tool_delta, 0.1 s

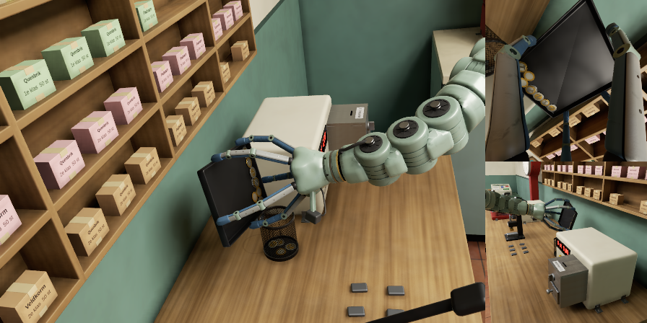R -90 502 811, -90 25 36, -15 -95 28, 168, tips 0 -95 191, 110 -36 186, 51 71 191, -52 72 192, -103 -33 189. Camera 717, -8 49 87, 99 16 0

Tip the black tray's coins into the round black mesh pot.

R500500500500500500485t501540505i493502504m493472503r513480503l500500500
